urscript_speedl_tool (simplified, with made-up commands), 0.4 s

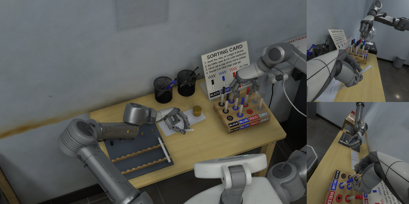R 327 1409 1193, 1 100 0, -100 1 -1, 35, tips 14 25 134, 25 76 135, 7 76 135, -11 43 71. L 79 1502 1077, 61 70 -37, -61 13 -78, 4, tips 17 -42 133, 24 -63 135, 6 -62 134, -11 -39 65. Base. Camera 1602, -3 77 63, 100 3 0

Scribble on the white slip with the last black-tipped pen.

right: speedl(in_tool([0.000, 0.000, 0.000, 0.00, 0.00, 0.00]), a=5)
right: rq_move(183)
right: set_thumb([0.001, 0.010, -0.001])
right: set_index([0.000, -0.009, -0.001])
right: set_middle([0.000, -0.007, 0.000])
right: set_ring([0.000, 0.000, 0.000])
left: speedl(in_tool([0.036, -0.024, 0.011, 0.02, -0.47, 0.57]), a=5)
left: rq_move(255)
left: set_thumb([0.000, 0.000, 0.000])
left: set_index([0.000, 0.000, 0.000])
left: set_middle([0.000, 0.000, 0.000])
left: set_ring([0.000, 0.000, 0.000])
set_base([0.000, 0.000, 0.000])
